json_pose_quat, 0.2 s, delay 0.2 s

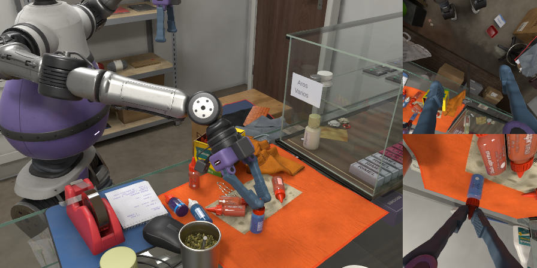R 779 -515 83, 60 -35 -72, 50 86 -1, 8. L 444 -24 272, 0 0 -100, 0 100 0, 100. Camera 806 -1128 564, -20 85 -48, 97 22 -1
{"right": {"position": [0.779, -0.515, 0.083], "rotation": [0.360, 0.240, 0.896, -0.101], "gripper": 0.008}, "left": {"position": [0.444, -0.024, 0.272], "rotation": [0.000, 0.000, 1.000, 0.000], "gripper": 0.100}}

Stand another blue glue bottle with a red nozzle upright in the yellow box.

{"right": {"position": [0.778, -0.513, 0.095], "gripper": 0.005}}
